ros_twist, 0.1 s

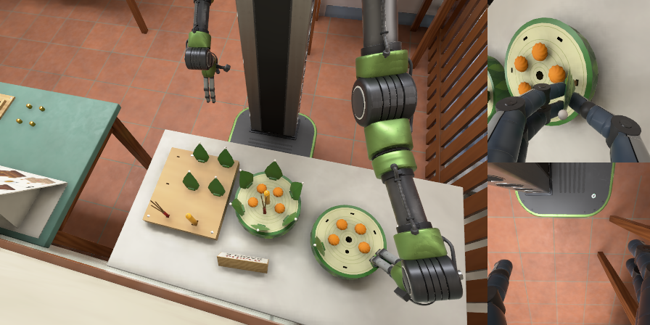R 34 -225 742, -1 0 -100, 100 10 -1, 126, tips 0 -75 146, 12 74 147, -12 74 147. L 618 428 906, -36 -29 -89, 46 77 -44, 0, tips 0 7 144, 12 -10 146, -12 -8 146. Base. Camera 774 187 1713, -39 -19 -90, -25 96 -9

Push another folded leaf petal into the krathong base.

right_twist: {linear: {x: 0.000, y: 0.000, z: 0.000}, angular: {x: 0.00, y: 0.00, z: 0.00}}
right_gripper: {position: 0.126}
right_thumb: {thumb_x: 0.000, thumb_y: 0.000, thumb_z: 0.000}
right_index: {index_x: 0.000, index_y: 0.000, index_z: 0.000}
right_middle: {middle_x: 0.000, middle_y: 0.000, middle_z: 0.000}
left_twist: {linear: {x: -0.006, y: 0.006, z: -0.001}, angular: {x: 0.00, y: 0.00, z: 0.00}}
left_gripper: {position: 0.000}
left_thumb: {thumb_x: 0.000, thumb_y: 0.000, thumb_z: 0.000}
left_index: {index_x: 0.000, index_y: 0.000, index_z: 0.000}
left_middle: {middle_x: 0.000, middle_y: 0.000, middle_z: 0.000}
cmd_vel: {linear: {x: 0.000, y: 0.000}, angular: {z: 0.00}}
